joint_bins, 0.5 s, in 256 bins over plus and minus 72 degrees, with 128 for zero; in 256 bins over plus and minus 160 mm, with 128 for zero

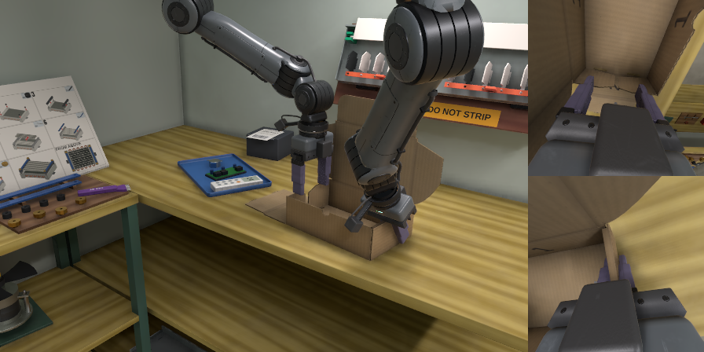R joints 4 16 -75 62 24 -29 48, 307 -71 24, 52 13 -84, 23 -97 -1, 13. L joints -5 26 -48 88 -29 -61 0, 229 143 81, 1 0 -100, -97 -22 -1, 77. Torso joints 745. Base. Camera -419 -751 512, 47 81 -35, 87 -50 0

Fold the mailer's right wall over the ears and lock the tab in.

128 128 128 128 128 128 128 23 125 128 133 133 125 124 132 152 128 128 128 128
